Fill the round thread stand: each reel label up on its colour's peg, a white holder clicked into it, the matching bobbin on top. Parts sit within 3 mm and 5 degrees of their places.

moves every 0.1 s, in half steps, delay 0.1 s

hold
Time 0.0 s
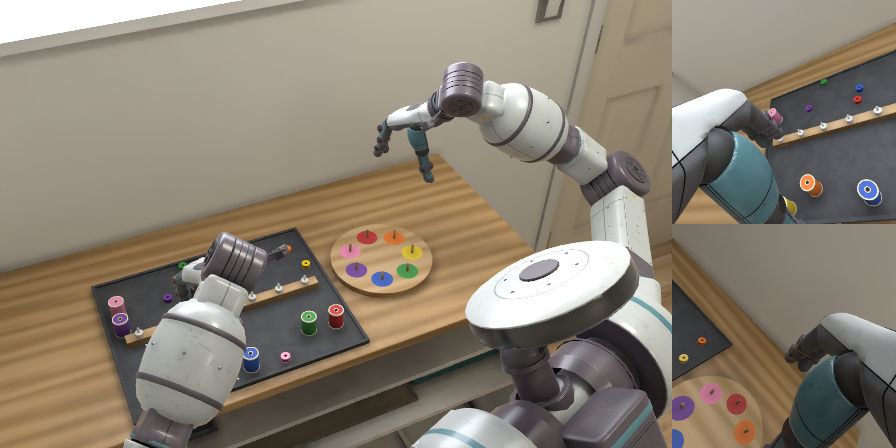C540 R540742596500600500431499572119t521486652i530630654m506630655e656749584 L445759496500600500569500427119t522514652i530370654m506370654e431755377

hold
Li501500500m501500500
Li503500500m502500500
Li503500500m503500500
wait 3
Li501500500
Li501501501
R508500504500502500500 Lt500497501i500506501m500504500
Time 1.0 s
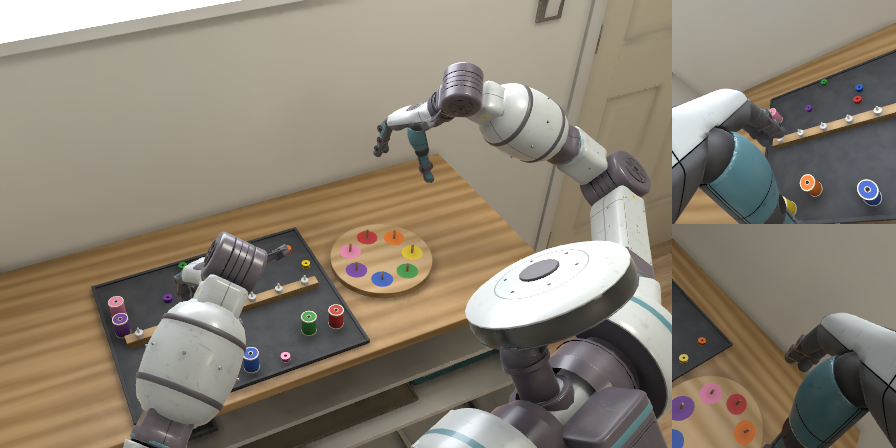C540 R540742596500600500431499572119t521486652i530630654m506630655e656749584 L445759496500600500569500427119t522514652i534370654m509370654e431755377

R522500512500506500500 L500498500t500493501i500510501m500507500
R540500524500510500500 Lt500490501i500511500m500510500
R554500532500510500500 Lt500489500m500511500
R560500536500510500500 Lt500490500i500505499m500511500
R560500536500510500500 Lt500490500i500507500m500511500
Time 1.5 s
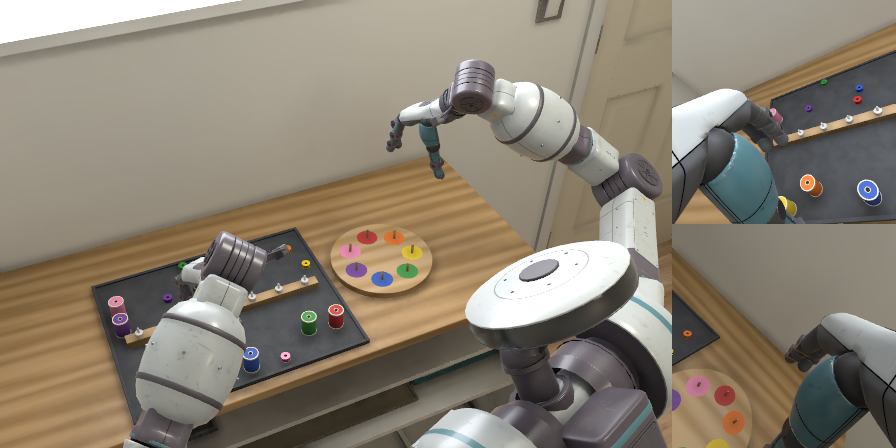C540 R550742602499600500436499577119t521486652i530630654m506630655e664749581 L445758496500600500569500427095t522500653i533385655m509384654e431755377

R550500530500510500500 Lt500490500i500509500m500510500
R538500522500510500500 Lt500489500i500511500m500511500
R522500514 Lt500489500i500511500m500511500
R510500506 Lt500489500i500511500m500511500
Lt500490500i500511500m500511500
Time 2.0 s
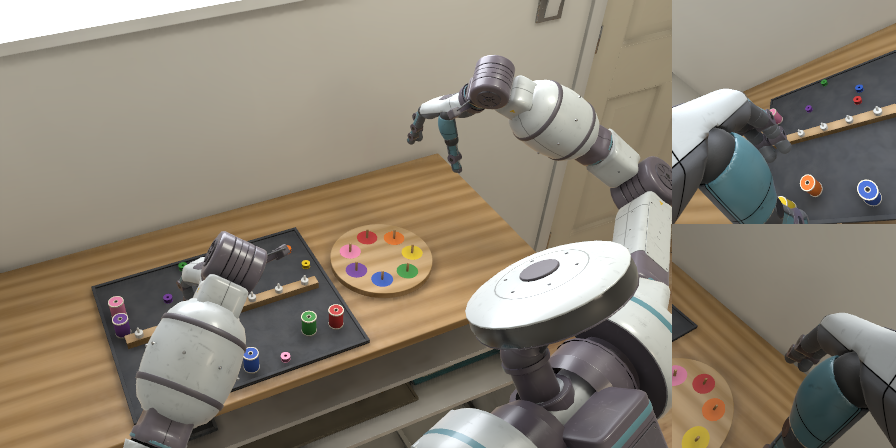C540 R559742607499600500441499581119t521486652i530630654m506630655e671749578 L445758496500600500569500427062t522484653i533401655m509402655e431755377

Lt500492500i500505500m500505500
Lt500498500i500504500m500504500
R500498500 L500496500t500498500
R500490500e496494500 L500490500i500503500e500504508
R500478498e494488500 L502478500t500489499i500506499m500506499e502504512
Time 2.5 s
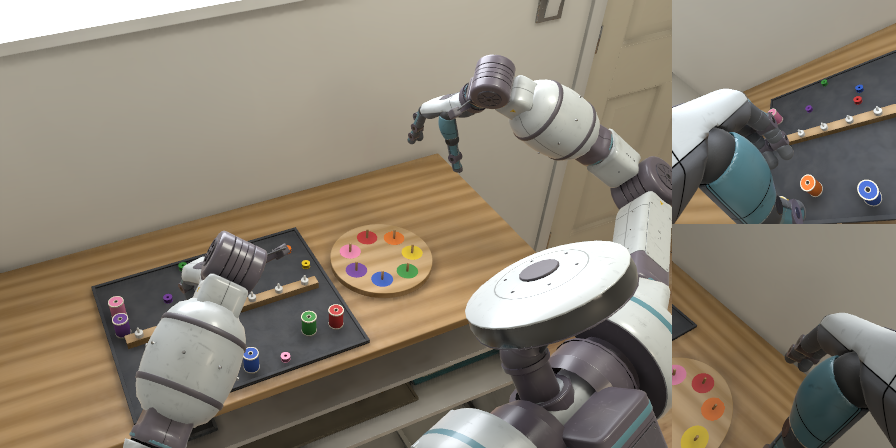C540 R559741607499600500441499581119t521486652i530630654m506630655e671749578 L445757496500600500569500427047t522477653i533409655m509409654e431755378

R500466498e492478500 L502468500t500499500i500500499m501500500e504494512
R502460498e494470498 L500460498i500498500m500499500e506482510
R502452500e492462498 L500452498e506476510
R500444500e490458500 L500444500e506470514
R498440500e488456500 L500440500500500502500m500499500e504466516
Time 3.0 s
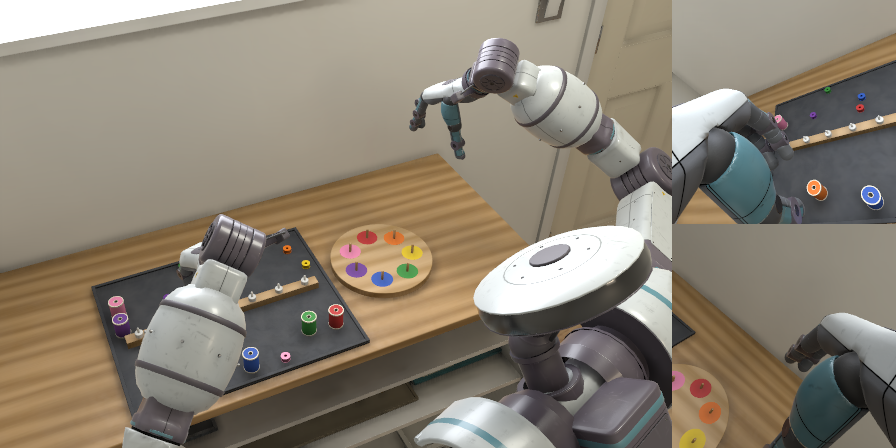C540 R559731606499600500441499581119t521486652i530630654m506630655e670743578 L445748495500600501569501427045t522475653i533409655m509409654e432752380

R500448500502502500500e490460500 L500448500e504468512
R500458500e496464498 L500456500e504470508
R500460500500500500500e496464498 L500460500e504470506
R500458500e496464498 L500460500e504470506
R500458500e498464498 L500460500e504468506
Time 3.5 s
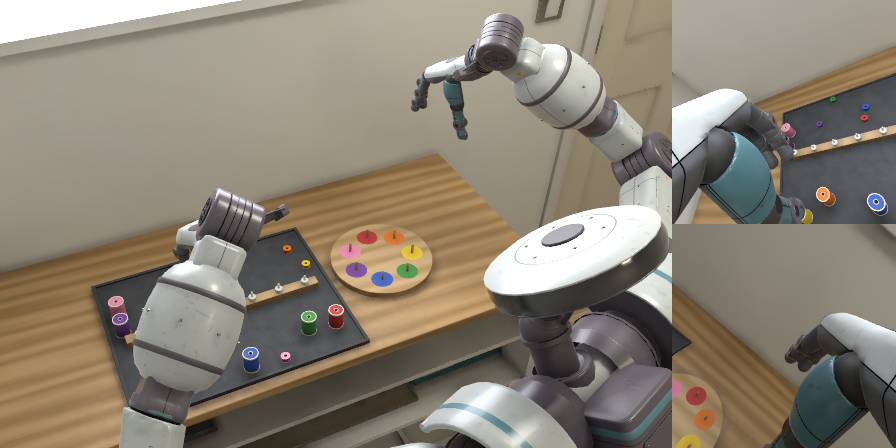C540 R559718606499600501442499581119t521486652i530630654m506630655e667731578 L445734495499600501569501427046t522475653i533409655m509409654e434743383

R500464500e500466498 L500464502e504470504
R500464500e500466498 L500464500e504470504
R500462500e498464498 L500460500e504470504
R500458500e498462498 L500458500e504468504
R500458500e498462498 L500460500e504466504
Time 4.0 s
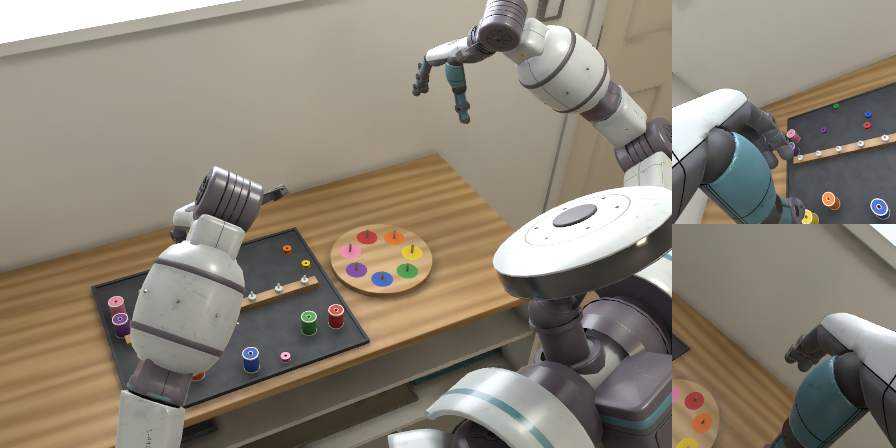C540 R559707606499600501442499581119t521486652i530630654m506630655e667721577 L445724495499600501568501427046t522475653i533409655m509409654e435735385

R500464500e500464496 L500464500e504470502
R500462500e500462496 L500460500e506468502
R500456500e502456496 L500456500e506462502
R500454498e502454496 L500454500e506460502
R500454498e500456496 L502454500e506462504
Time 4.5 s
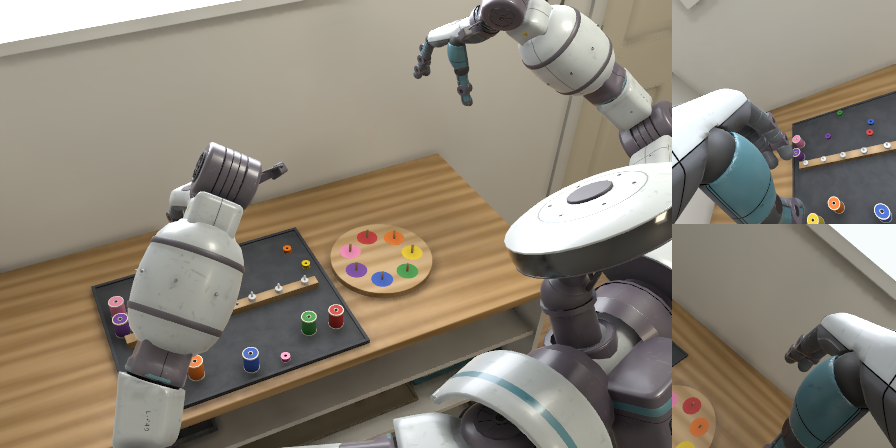C540 R559697606499600501442499581119t521486652i530630654m506630655e667711577 L445713495499600501569501427046t522475653i533409655m509409654e436725385

R500456500e502456494 L502456500e508464502
R500452500e502452494 L500454500e508460500
R500456500e504452492 L498456500e510462500
R500456500e504452492 L500456500e510462500
R500464500e506456490 L500464500e512466498
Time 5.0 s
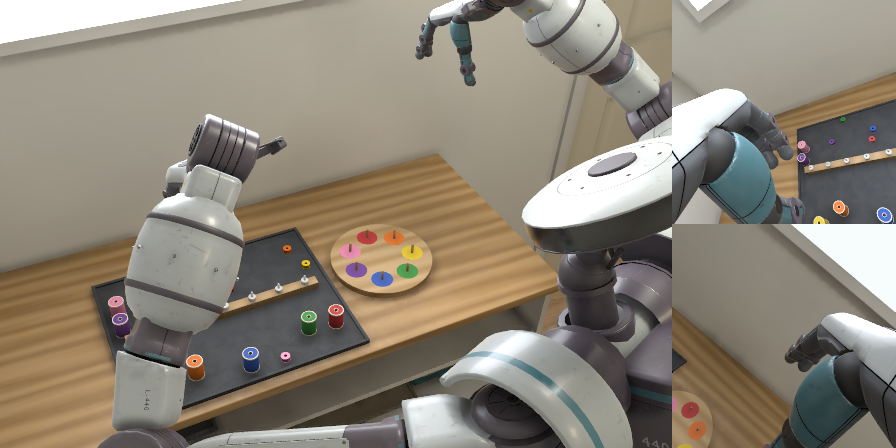C540 R559685606499600501442499581119t521486652i530630654m506630655e667699575 L445701495499600501569501427046t522475653i533409655m509409654e438715386

R498474502e510458488 L500474502e514470494
R498486502e508470490 L498486502e512484496
R498498502 L498498502500500498500e508500502
R498508502 L500508502498500498500e502510506
R498500502500500500500
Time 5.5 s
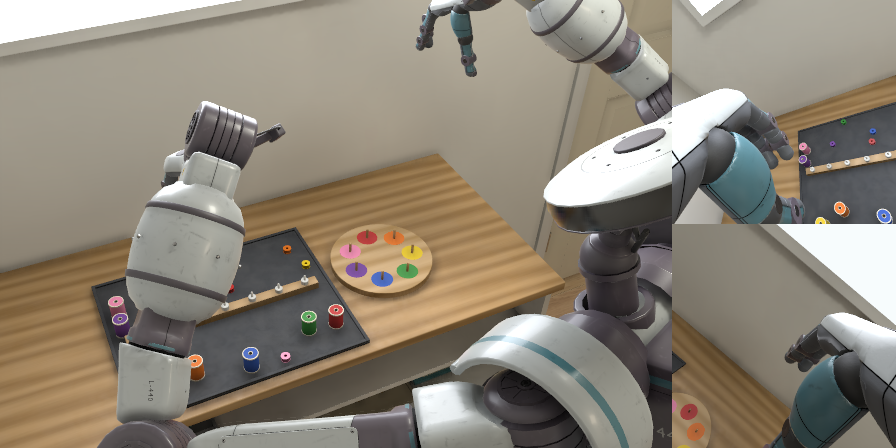C540 R559683607500600500442499581119t521486652i530630654m506630655e668693573 L445699496500600500568500427046t522475653i533409655m509409654e441713386

L500494500
hold
hold
B500500493
B500500478
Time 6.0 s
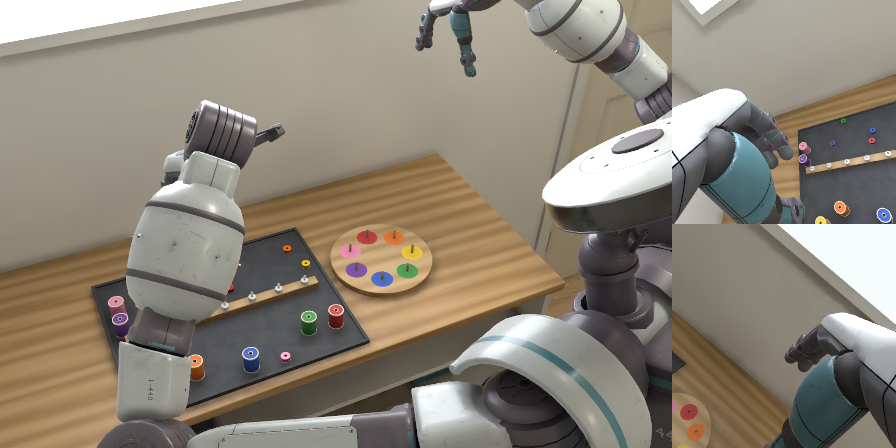C540 R559682607500600501442499582119t521486652i530630654m506630655e669693573 L445699496500600500568500427046t522475653i533409655m509409654e441712387

B500500459
B500500444
B500500437
B500500438
B500500447
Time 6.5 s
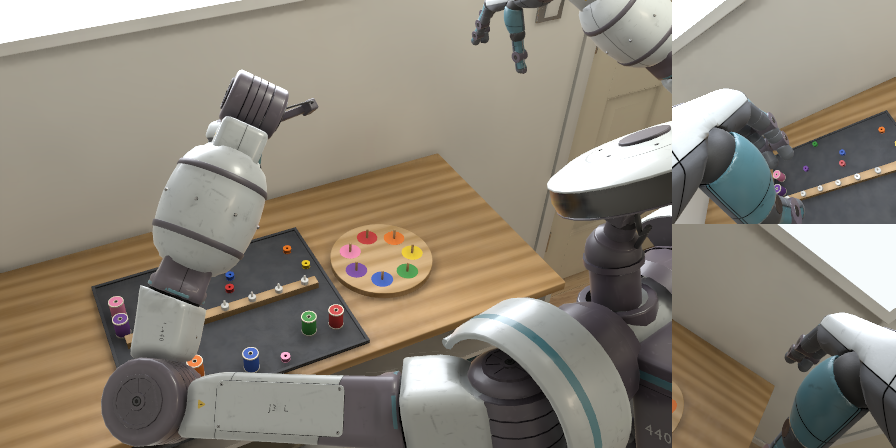C540 R597682613499600501458499591119t521486652i530630654m506630655e698693559 L464698525500600500553500416046t522475653i533409655m509409654e439712418

B500500462
B500500482
hold
hold
hold
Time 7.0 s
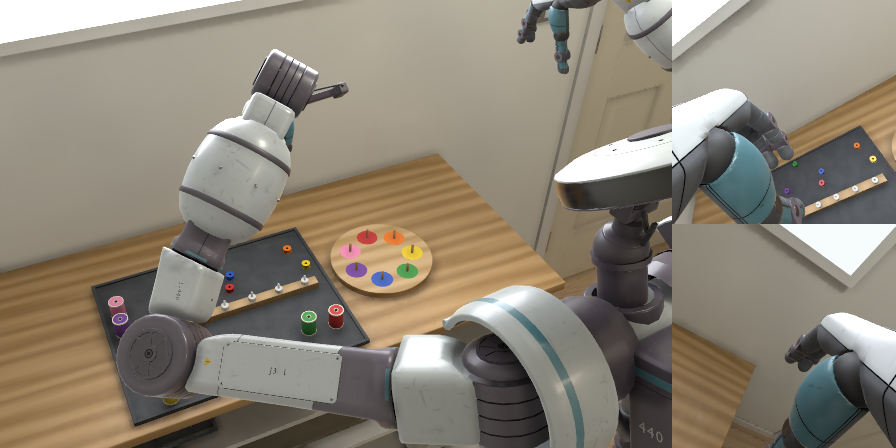C540 R610682612499600501464499593119t521486652i530630654m506630655e708693552 L471698534500600500548500412046t522475653i533409655m509409654e440712429

hold
hold
hold
hold
hold
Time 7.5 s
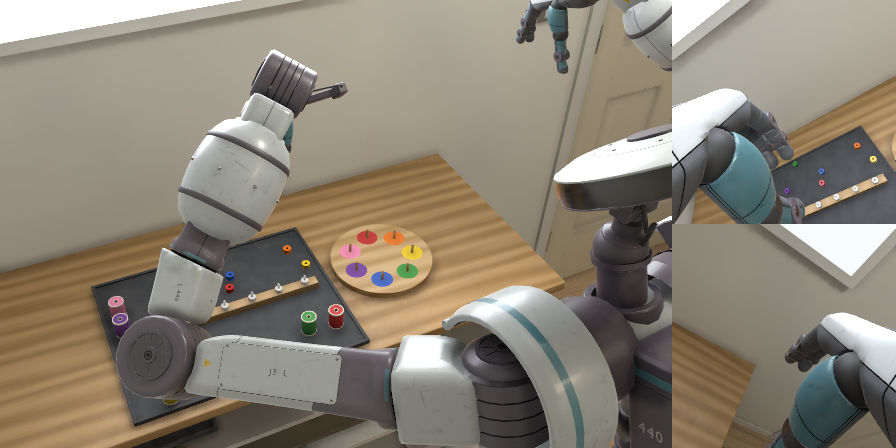C540 R610682612500600501465499593119t521486652i530630654m506630655e708693552 L472698534500600500548500412046t522475653i533409655m509409654e440712429

hold
R500500500 L500502500
L498504500
L496510498500502498500
L492514498498504498500
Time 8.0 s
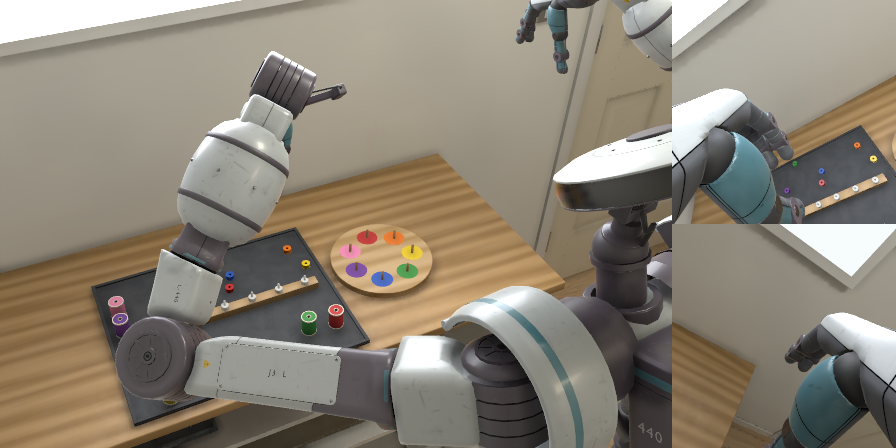C540 R610682613500600501465499593119t521486652i530630654m506630655e708693552 L471699534500600500547500412046t522475653i533409655m509409654e439713429

L488522496498504498500
L486528496498506496500e500522484
L484534494498506496500e502528480
L482538494498508496500e502528478
L480540492498508494500e500528470
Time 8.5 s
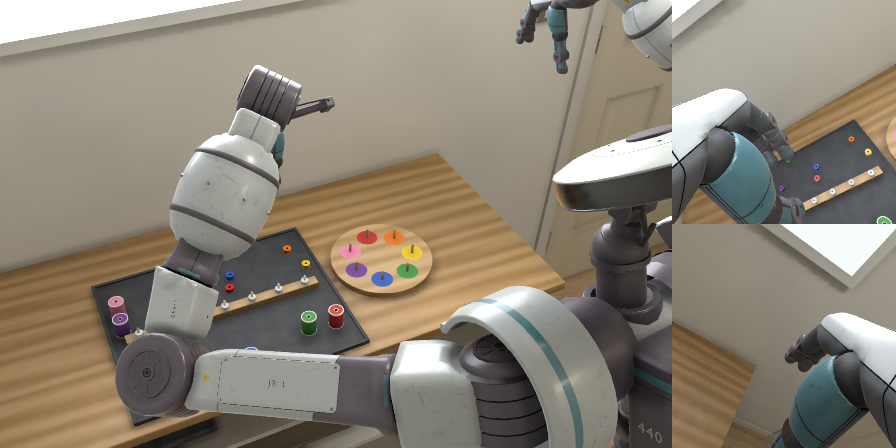C540 R610682613500600501465499593119t521486652i530630654m506630655e708693552 L468706533503600498542497410046t522475653i533409655m509409654e440718424

L478550490498508494500e502532466
L474552488498508494500e502532462
L472554486498510494500e502532458
L472560482498510494500e504536456
L470560480500510494500e504534452
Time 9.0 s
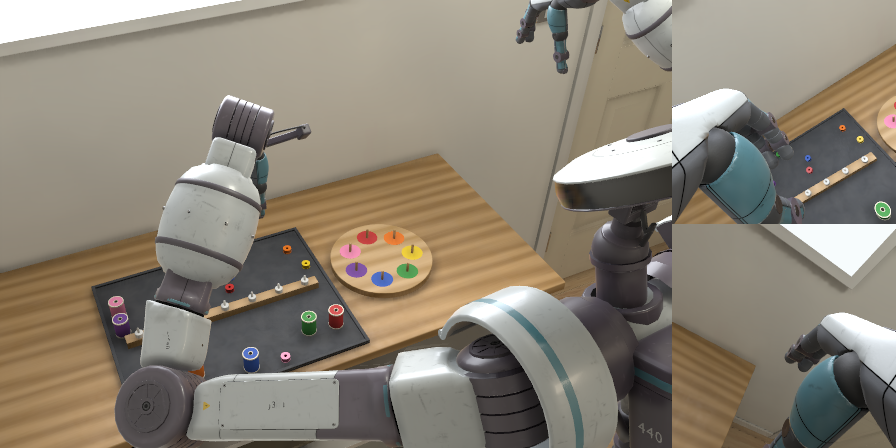C540 R610682612500600501465499593119t521486652i530630654m506630655e708693552 L461720530508600496535493406046t522475653i533409655m509409654e440727414

L468562478500510494500e506532448
L468566476500510494500e506532446
L466564472500510496500e508528442
L466570470500510496500e508528440
L464566468502510496500e510522438
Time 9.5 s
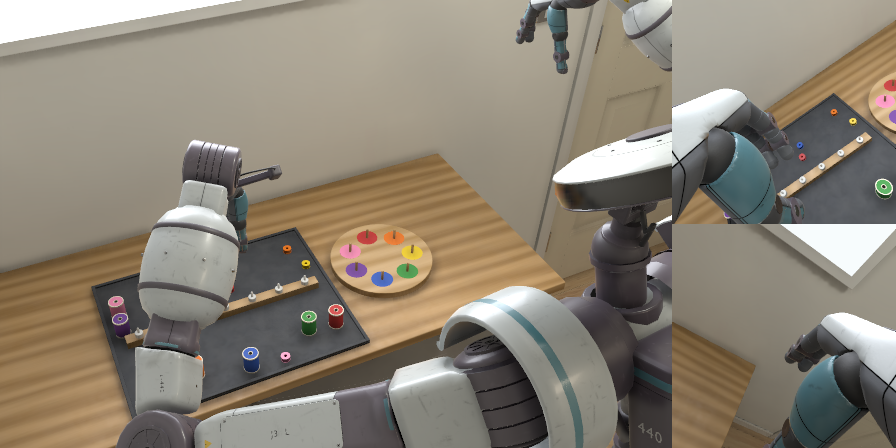C540 R610682612499600501465499593119t521486652i530630654m506630655e708693552 L453737523512599495526492404046t522475653i533409655m509409654e442734400

L464568464502510496500e510522438
L464564462502510498500e510516438
L464566460500510500500e510514440
L464560460502508500500e510508440
L464560458502508500500e512506440
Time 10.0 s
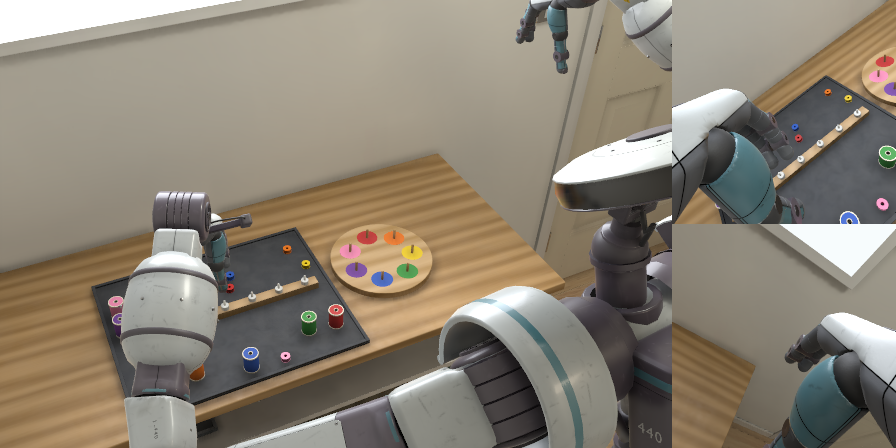C540 R610682612500600501465499593119t521486652i530630654m506630655e708693552 L444753514514599495517493402046t522475653i533409655m509409654e444738384

L464558458502508502500e512504440
L464552458502506504500e510498444
L466552458502506504500e510496446
L468546458502506504500e510494448
L468542460502506504500
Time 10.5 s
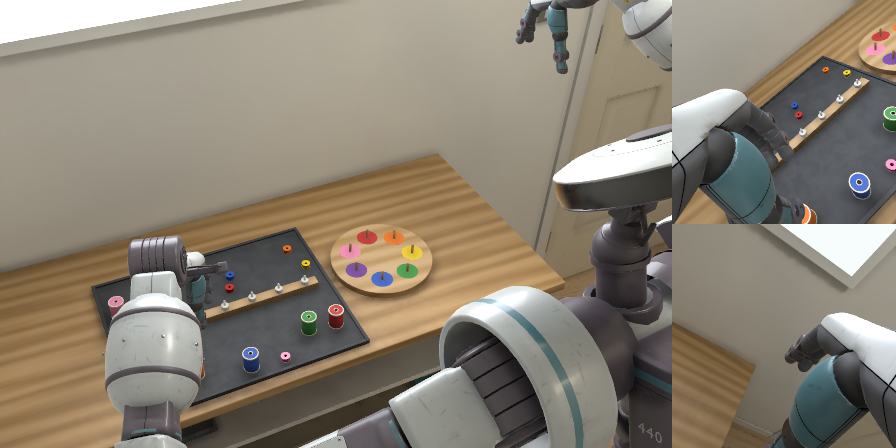C540 R610682612499600501465499593119t521486652i530630654m506630655e708693552 L435767503511599497511496401046t522475653i533409655m509409654e447738370

L470540460502506504500
L470536462502506506500
L472534464502506506500
L474528468502506506500
L478526470502506506500
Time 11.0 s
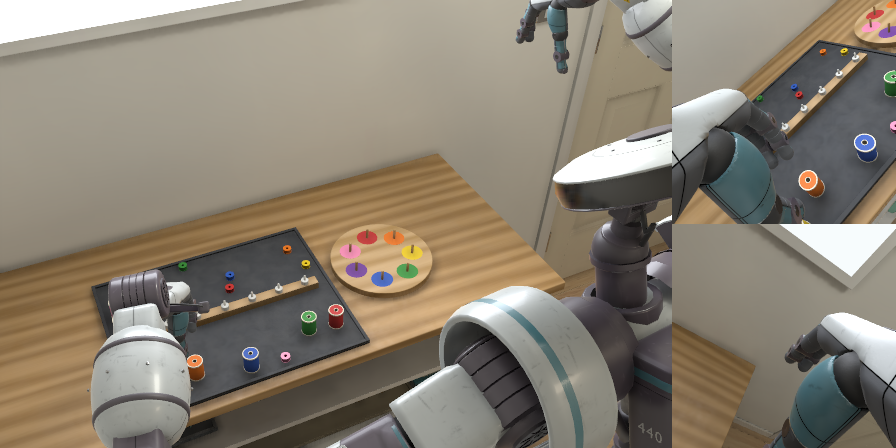C540 R610682612500600501465499593119t521486652i530630654m506630655e708693552 L427776494506600499506498400046t522475653i533409655m509409654e449735359

L478522472
L480520474502504504500
L482518478502504504500
L486514482500502506500
L488510484500502504500
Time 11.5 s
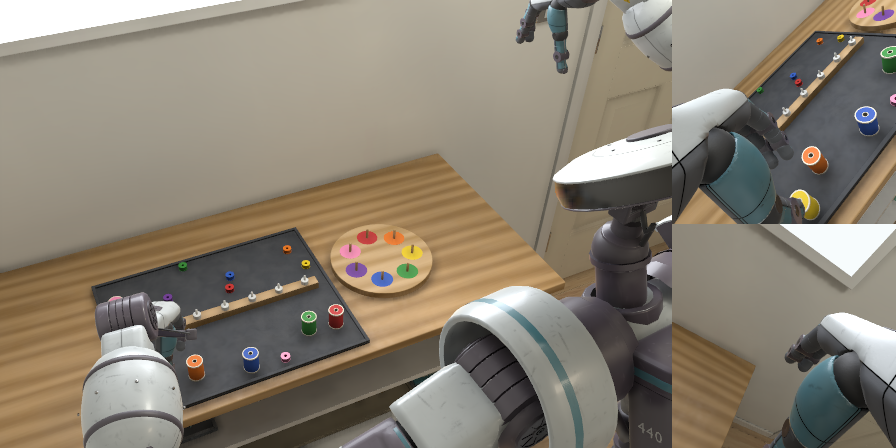C540 R610682612500600501465499593119t521486652i530630654m506630655e708693552 L422781488502600500503500400046t522475653i533409655m509409654e450732353

L490508488500502504500
L492508490500502502500
L496506494
hold
hold
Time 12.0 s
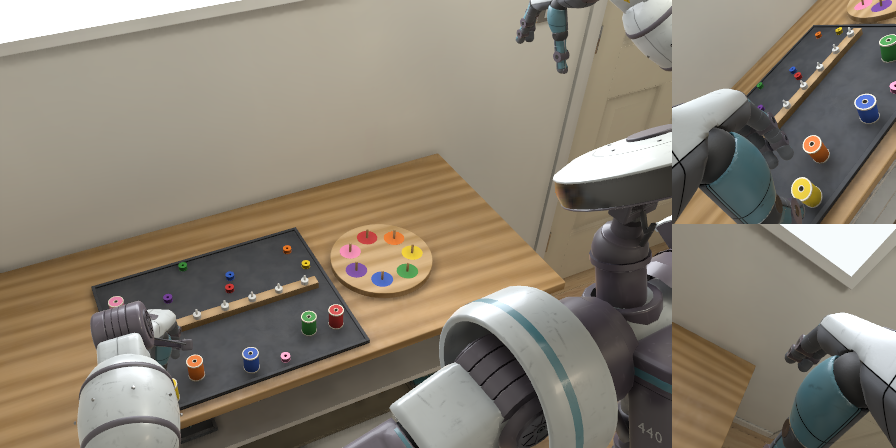C540 R610682612500600501465499593119t521486652i530630654m506630655e708693552 L420783486500600500502500400046t522475653i533409655m509409654e450731352

L500500500
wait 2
L498514504
L498528506
L498542510
L494546512500500502500
L496544510
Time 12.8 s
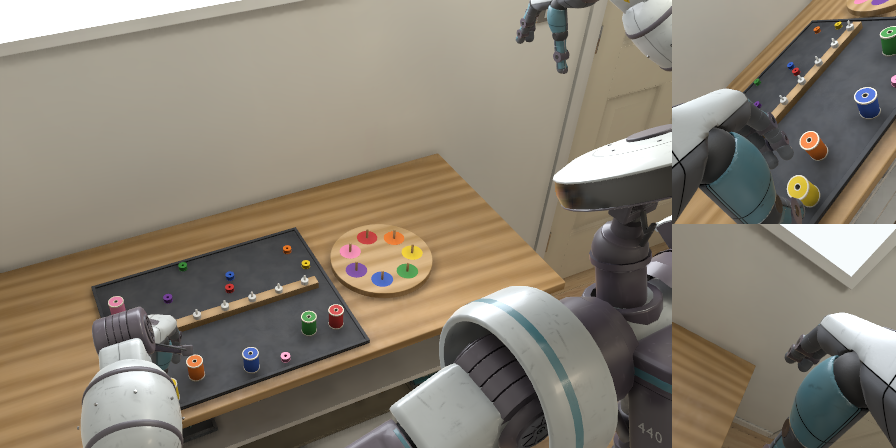C540 R610682612500600501465499593119t521486652i530630654m506630655e707693552 L419790487500600500502500400046t522475653i533409655m509409654e452736354

L498530508
L498516504
hold
hold
hold
L500512498
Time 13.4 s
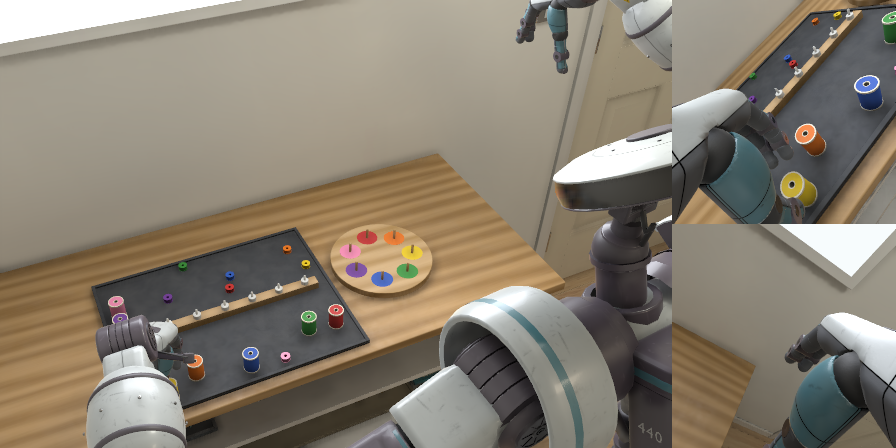C540 R610682612500600501465499593119t521486652i530630654m506630655e707693552 L419794488500600500501500400046t522475653i533409655m509409654e452739355

L500524498
L502532498
L500530500t500498500i500502500m500501500
L500526500t500495500i500505500m500505500
L500520500t500491500i500508500m500508500
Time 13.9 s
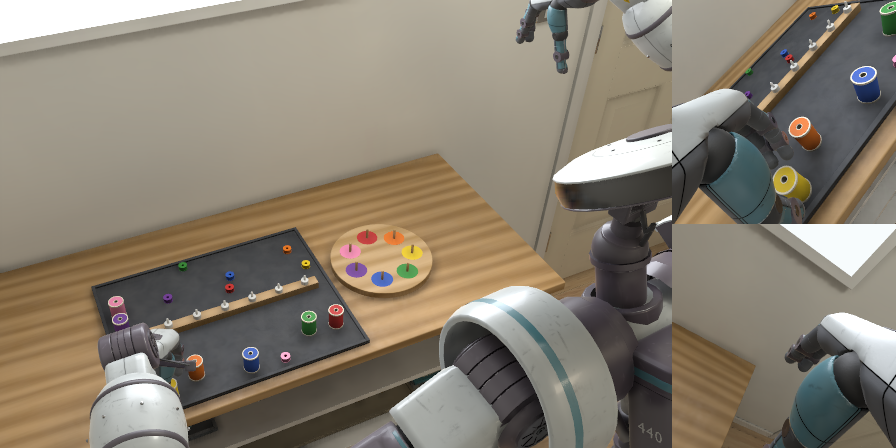C540 R610682612500600501465499593119t521486652i530630654m506630655e708693552 L419800488500600500502500400045t522474653i533410655m509409654e454742356

Lt500490500m500510500
Lt500496500i500505500m500505500
L500500500t500497500i500505500m500504500
Lt501486496i499507498m500507497
Lt503470489i498513495m499514494
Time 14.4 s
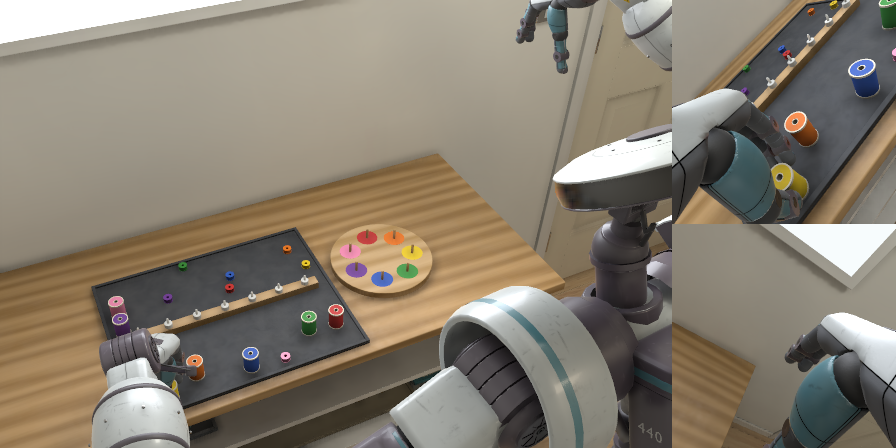C540 R610682612500600501465499593119t521486652i530630654m506630655e708693552 L419802488500600500502500400027t522467654i533420655m509418655e454743356

Lt504462485i498517494m499518492
L500496500t502470489i498514496m499515494
L500478500500504500500t501477493i499512497m500514495
L502454502500506500500t500479493i499511497m500513495
L512430510500506500500t500481494i499510497m500512496
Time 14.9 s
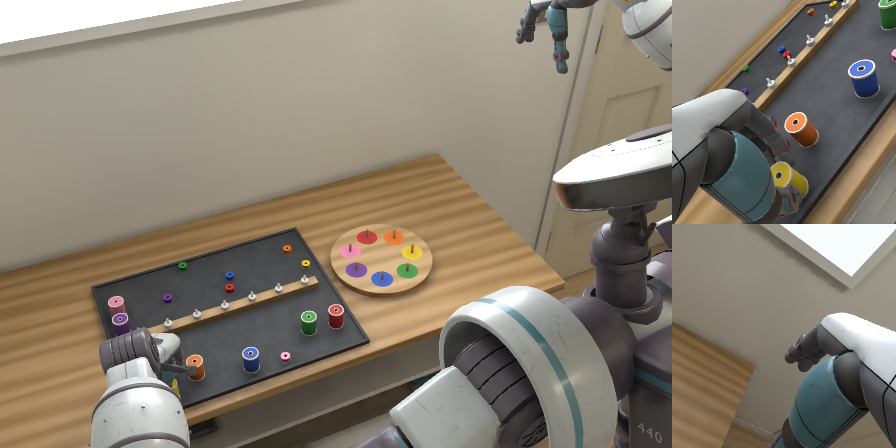C540 R610682612500600501465499593119t521486652i530630654m506630655e707693552 L419800488499600500500500400024t523463653i534420654m509418654e453740356

L528420522500506500500t500483495i498508498m500511496
L552432544500508500500t500484496i498507498m500510497
L572458560500508498500t500485496
L586484572500508498500t500484495
L588492574500508500500t500485496i499506499m499509497
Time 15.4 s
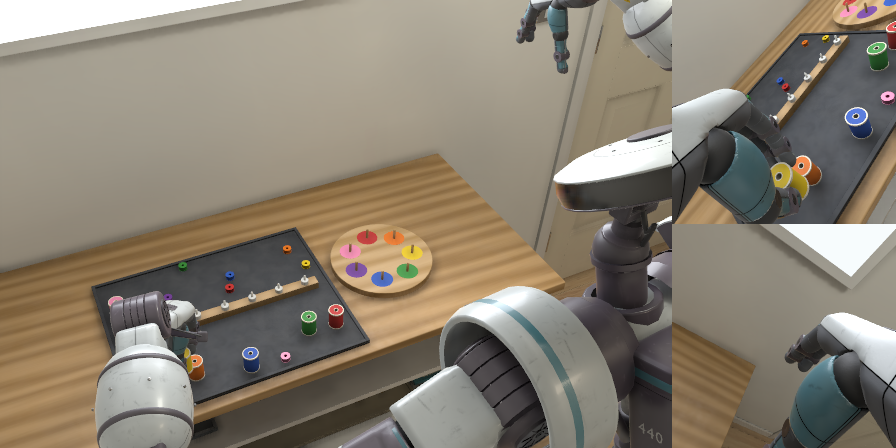C540 R610682612500600501465499594119t521486652i530630654m506630655e707693552 L431785498500600500494500400025t522464653i533421654m509418655e450741364

L590500574500508500500
L590500572502506500500i499507498
L590500574502506498500
L588498574502508498500i499506498
L588498574500508500500
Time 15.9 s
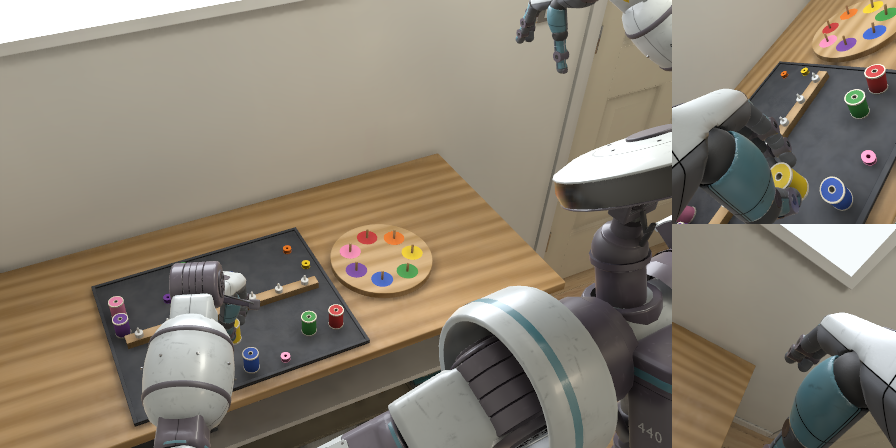C540 R610682612500600501465499594119t521486652i530630654m506630655e707693552 L454784516500600500487500401024t522464653i533421654m508418655e453754382

L590500574500508500500
L590500574500508500500
L590500572502508500500
L590498572502506500500
L590500572500506500500
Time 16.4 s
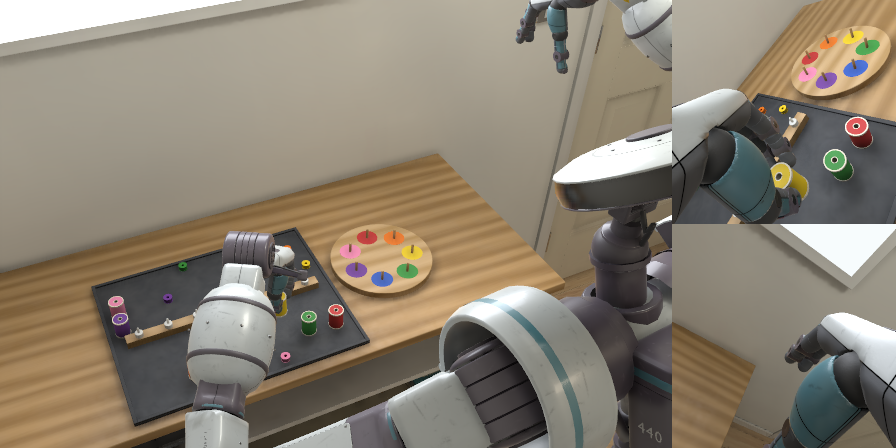C540 R610682612500600501465499594119t521486652i530630654m506630655e707693552 L477784535500600500480500402025t522464653i533420654m508418655e458763404

L588500574500508500500
L588500574500508500500
L590498574502508500500
L590498574502506500500
L590500572502506500500t499485496m500509496
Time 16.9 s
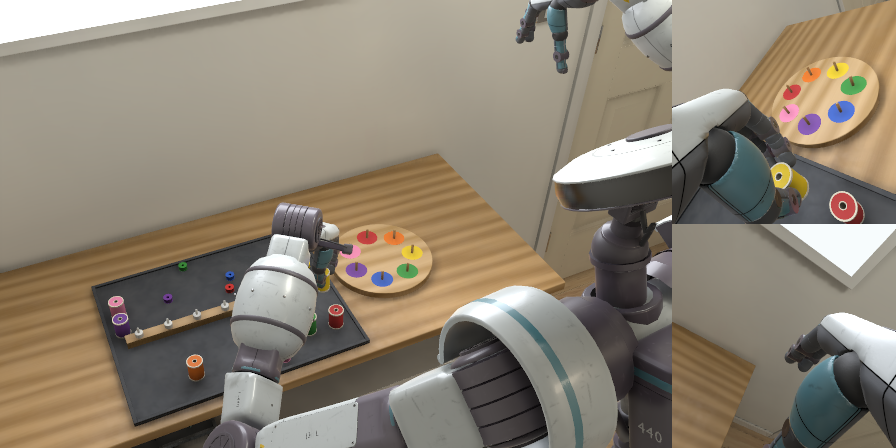C540 R610682613500600501465499594119t521486652i530630654m506630655e707693552 L500784554500600500474500403025t522464653i533420654m508418655e467769428

L588500572502508500500t499482495i499507498m500511496
L590500572500508500500t500480494i499509497m500512495
L588498574500508500500t501477493i499510497m500513495
L590498574502506500500
L588500574502506500500
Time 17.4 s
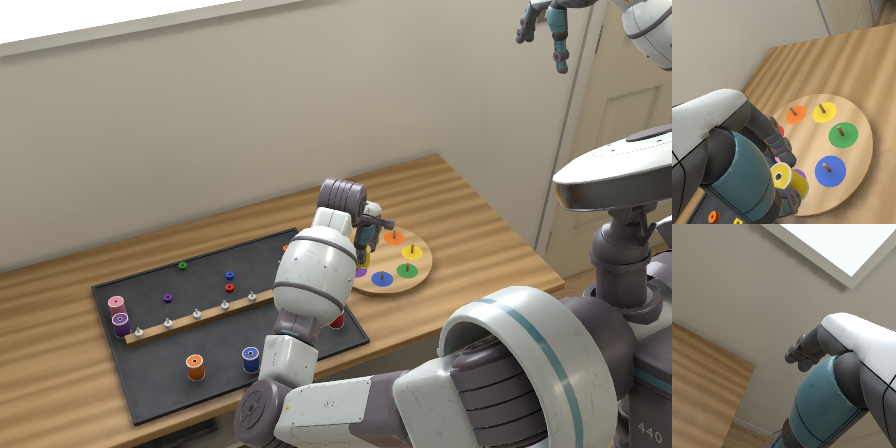C540 R610682612500600501465499594119t521486652i530630654m506630655e707693552 L523784572500600500468499405024t522464653i534421654m509418654e480770450

L590500572502508500500
L588500572502508500500
L584504568502508500500
L574508560502506500500
L552518542502506500500
